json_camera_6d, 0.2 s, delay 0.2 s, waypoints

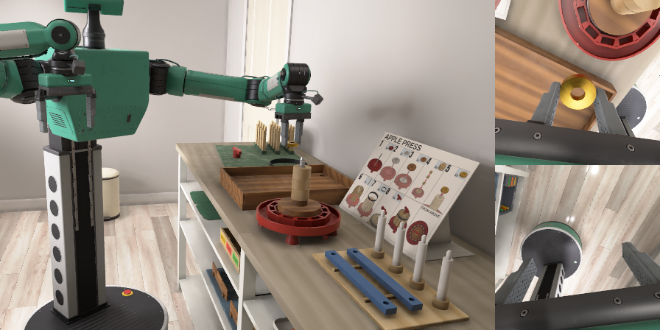R -433 -97 1105, -5 97 26, -65 16 -74, 110. L 139 -75 1455, -5 97 24, -83 10 -56, 43. Base. Camera 530, 5 -97 -26
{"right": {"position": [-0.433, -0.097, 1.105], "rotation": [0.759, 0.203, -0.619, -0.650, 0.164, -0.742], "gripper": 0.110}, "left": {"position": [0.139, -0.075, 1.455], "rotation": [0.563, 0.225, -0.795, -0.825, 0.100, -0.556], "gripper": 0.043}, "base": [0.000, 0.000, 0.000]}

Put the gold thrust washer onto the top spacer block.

{"right": {"position": [-0.433, -0.097, 1.105], "rotation": [0.759, 0.202, -0.619, -0.650, 0.165, -0.742], "gripper": 0.110}, "left": {"position": [0.160, -0.075, 1.341], "rotation": [0.563, 0.225, -0.795, -0.825, 0.102, -0.556], "gripper": 0.033}, "base": [0.000, 0.000, -0.001]}
